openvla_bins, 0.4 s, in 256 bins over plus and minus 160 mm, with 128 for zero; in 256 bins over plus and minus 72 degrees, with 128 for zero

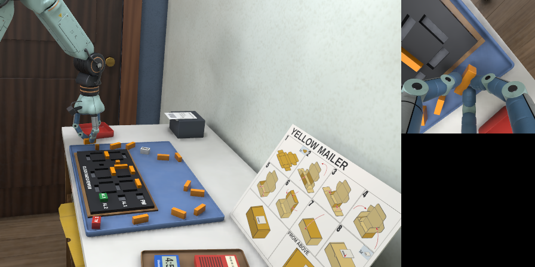R -372 11 1424, -9 93 35, -59 -33 74, 11, tips 0 -18 147, 9 7 145, -8 7 146. Base. Camera 1463, 10 -93 -35

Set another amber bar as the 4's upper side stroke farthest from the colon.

188 139 121 121 152 134 0 128 127 128 128 128 128 129 127 127 128 128 128
